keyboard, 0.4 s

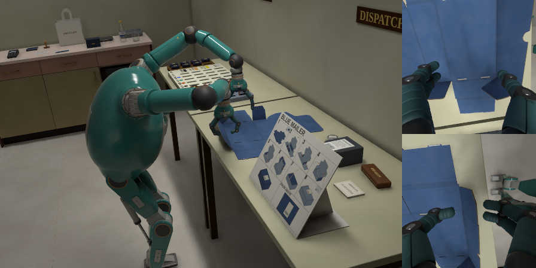R 46 800 1736, 1 100 0, -100 1 -8, 46, tips 0 -32 129, 12 31 130, -12 31 131. L 134 764 1973, 2 99 -11, -100 3 5, 109, tips 0 63 146, 12 -62 147, -12 -62 147. Base. Camera 879, -4 41 91, 100 9 0

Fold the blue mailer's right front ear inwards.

R> d23 f54 s1 q1 L> a3 f35 s9 q9 j1
